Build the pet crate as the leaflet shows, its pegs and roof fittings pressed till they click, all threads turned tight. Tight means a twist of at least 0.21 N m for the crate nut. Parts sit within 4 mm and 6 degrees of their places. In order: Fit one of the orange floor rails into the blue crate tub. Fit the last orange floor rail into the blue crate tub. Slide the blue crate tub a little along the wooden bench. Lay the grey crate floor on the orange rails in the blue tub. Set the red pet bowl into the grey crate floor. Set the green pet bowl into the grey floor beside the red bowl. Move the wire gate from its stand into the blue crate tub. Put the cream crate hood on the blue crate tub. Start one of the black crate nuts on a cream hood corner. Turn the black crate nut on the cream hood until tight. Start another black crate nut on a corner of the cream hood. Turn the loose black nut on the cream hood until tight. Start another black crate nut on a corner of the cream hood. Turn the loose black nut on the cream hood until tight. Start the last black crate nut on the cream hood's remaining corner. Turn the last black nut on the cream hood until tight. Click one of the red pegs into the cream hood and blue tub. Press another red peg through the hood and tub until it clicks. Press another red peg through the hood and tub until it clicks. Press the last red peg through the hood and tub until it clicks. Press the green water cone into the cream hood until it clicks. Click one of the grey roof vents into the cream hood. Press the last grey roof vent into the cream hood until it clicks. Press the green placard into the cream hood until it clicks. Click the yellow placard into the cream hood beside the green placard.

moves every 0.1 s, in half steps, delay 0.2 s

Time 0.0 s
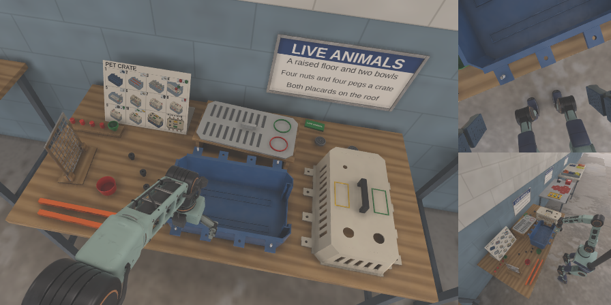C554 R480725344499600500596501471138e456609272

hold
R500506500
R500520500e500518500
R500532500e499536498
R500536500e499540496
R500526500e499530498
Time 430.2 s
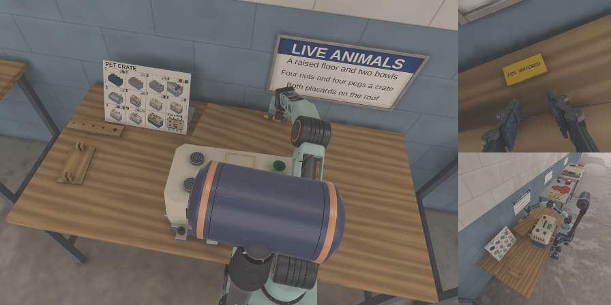C554 R571765498509591541597502474044e567663391

hold
hold
hold
R502508510503502504500
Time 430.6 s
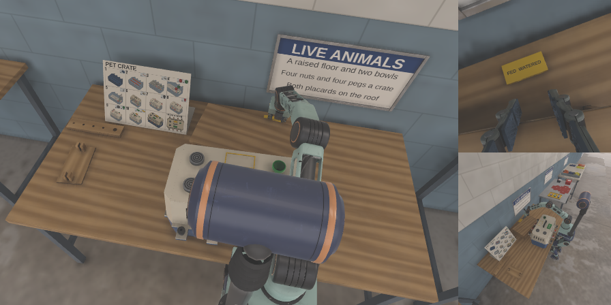C554 R571767499508592538597502475044e567666392

R504512522506504511500
R509516535510506519500
R513518544513510524500
R513524544515510526500
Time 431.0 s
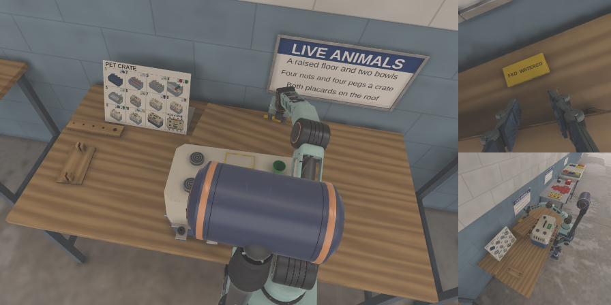C554 R571769502504591541596508473044e571670394

R510526539515508524500
R508526533509506517500
R507524527506504509500
R506528523
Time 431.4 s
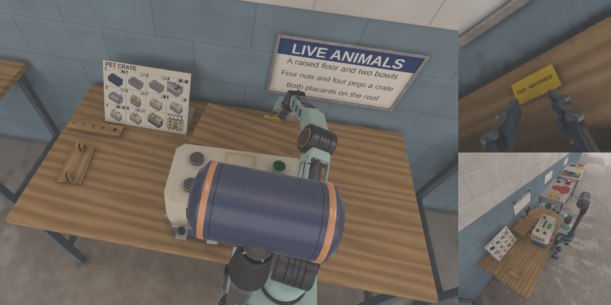C554 R574774511492587549591527468044e578681396

R506530521
R502532520
R501528516
R502516508
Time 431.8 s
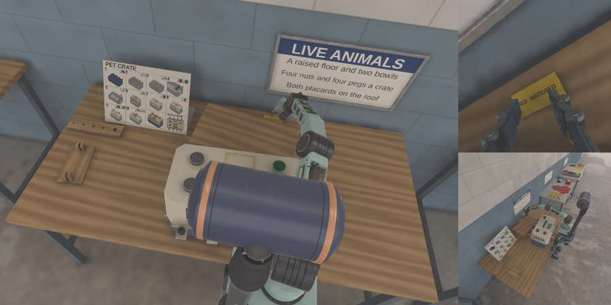C554 R575781516490586551590530468044e577693398

hold
hold
hold
R500506500
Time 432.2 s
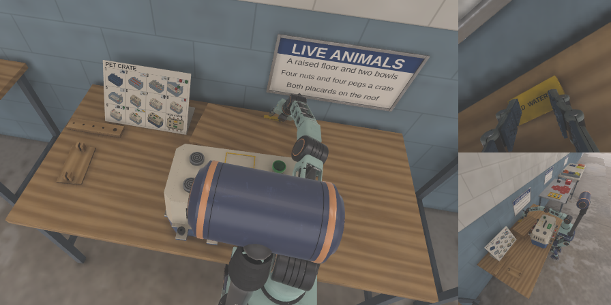C554 R575783518490585551590530468044e577696399

R500512502
R500516502
R500514502
hold
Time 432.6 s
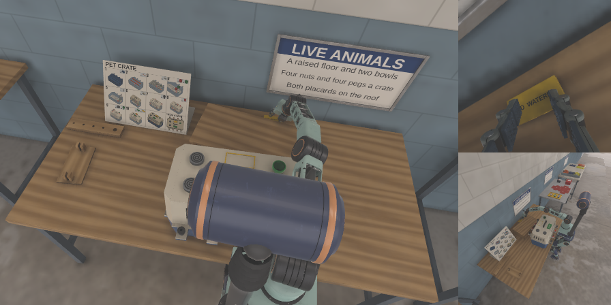C554 R576785518490585551590530468044e576698399

hold
R507506497
R517506495
R531506492
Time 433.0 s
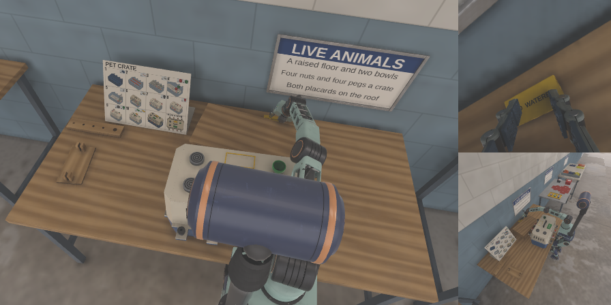C554 R576786518490585551590530468044e576698399

R541504490
R544504487
R544504487
R544504487
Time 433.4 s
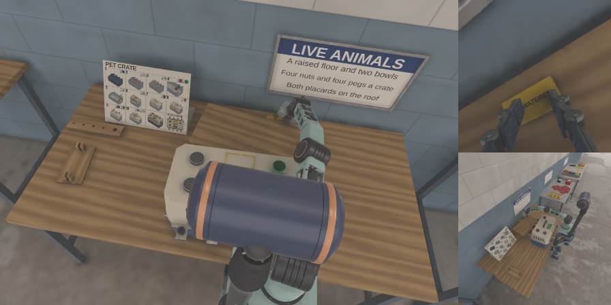C554 R583786517490585551590530468043e581698398

R546502485
R546502485
R544500485
R544502485
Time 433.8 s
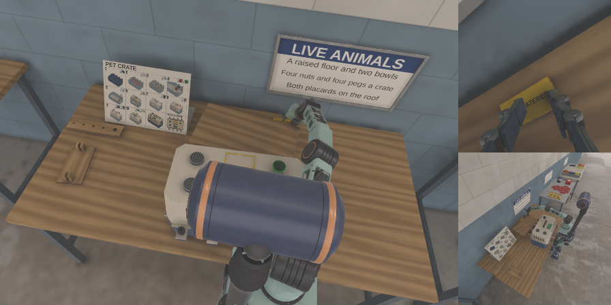C554 R593787513490585551590530468043e587697396

R542500484
R541502482e532500488
R543502481
R543502480
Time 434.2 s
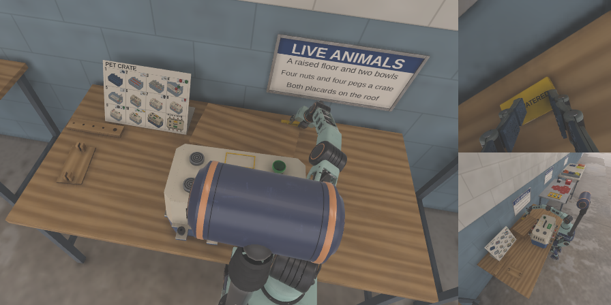C554 R602786510490585551590530468043e593697393

R539502480
R541502478
R541502478498500500500
R540502476
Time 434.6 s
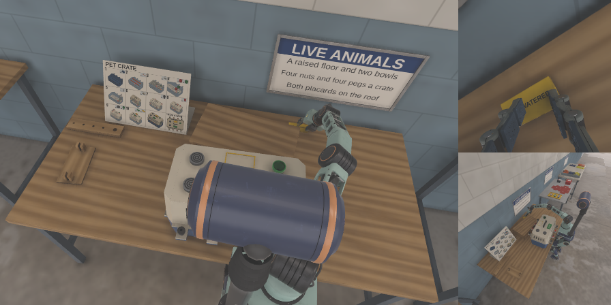C554 R612786506490585551590530468043e600695389

R539502478
R539502478
R533502481
R520500488
